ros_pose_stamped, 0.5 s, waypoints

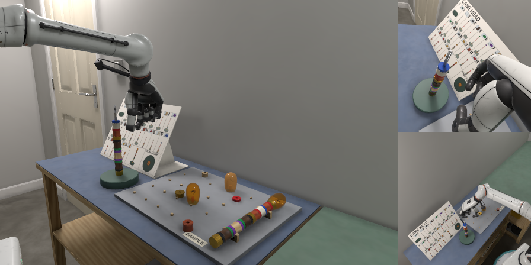R 558 203 206, -15 2 -99, 63 77 -8, 23, tips 24 36 155, 24 98 157, 9 61 105, -14 57 94, -31 55 84. Base. Camera 220 -689 429, 54 80 -24, 83 -56 0
pose: {position: {x: 0.5584, y: 0.2032, z: 0.2064}, orientation: {x: -0.335, y: -0.939, z: 0.018, w: 0.075}}
gripper: {position: 0.0226}
thumb: {thumb_x: 0.0239, thumb_y: 0.0357, thumb_z: 0.1548}
index: {index_x: 0.0236, index_y: 0.0978, index_z: 0.1568}
middle: {middle_x: 0.0087, middle_y: 0.0614, middle_z: 0.1053}
ring: {ring_x: -0.0139, ring_y: 0.0574, ring_z: 0.0936}
little: {little_x: -0.0307, little_y: 0.0553, little_z: 0.0845}
base: {forward: 0.0000, left: 0.0000, turn_left: 0.000}

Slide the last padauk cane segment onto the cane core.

pose: {position: {x: 0.5585, y: 0.0182, z: 0.1473}, orientation: {x: -0.475, y: -0.878, z: -0.008, w: 0.060}}
gripper: {position: 0.0228}
thumb: {thumb_x: 0.0238, thumb_y: 0.0358, thumb_z: 0.1548}
index: {index_x: 0.0237, index_y: 0.0973, index_z: 0.1567}
middle: {middle_x: 0.0087, middle_y: 0.0615, middle_z: 0.1055}
ring: {ring_x: -0.0140, ring_y: 0.0573, ring_z: 0.0936}
little: {little_x: -0.0302, little_y: 0.0558, little_z: 0.0841}
base: {forward: 0.0000, left: -0.0001, turn_left: 0.000}
